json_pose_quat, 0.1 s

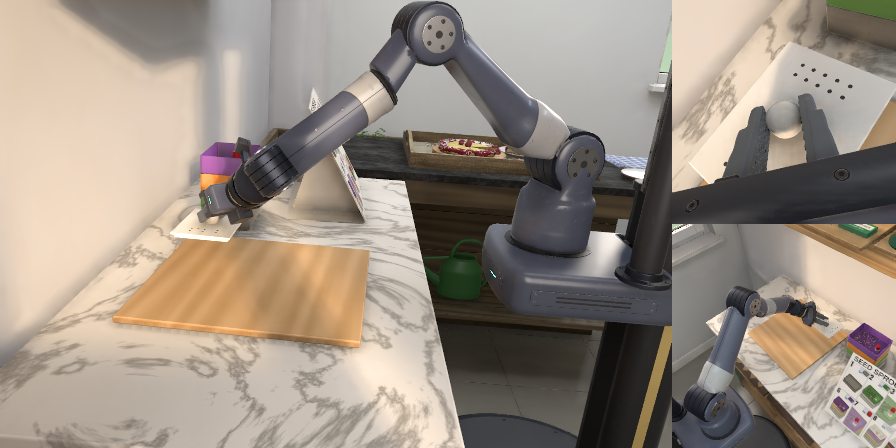R 714 47 92, 58 -58 -57, -70 -71 0, 26. Base. Camera 441 1133 466, 3 -95 -33, -100 -5 7
{"arm": {"position": [0.714, 0.047, 0.092], "rotation": [0.177, 0.819, -0.337, 0.429], "gripper": 0.026}, "base": [0.000, 0.000, 0.000]}

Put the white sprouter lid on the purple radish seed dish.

{"arm": {"position": [0.710, 0.023, 0.137], "rotation": [0.177, 0.820, -0.335, 0.429], "gripper": 0.000}}
